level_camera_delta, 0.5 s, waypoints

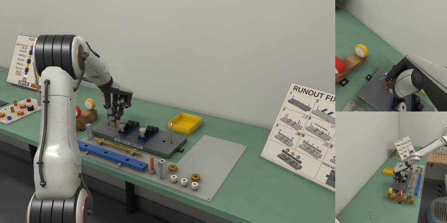R -229 595 1240, -2 100 2, 42 -1 91, 1, tips 20 55 176, 34 78 178, 9 76 178, -15 61 81, -31 59 73. Base. Camera 651, 0 42 91, 100 0 0

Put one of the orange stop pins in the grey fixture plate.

R500507500500500500499t499500500i500500501m500500500r501500501l500500501 B500500500
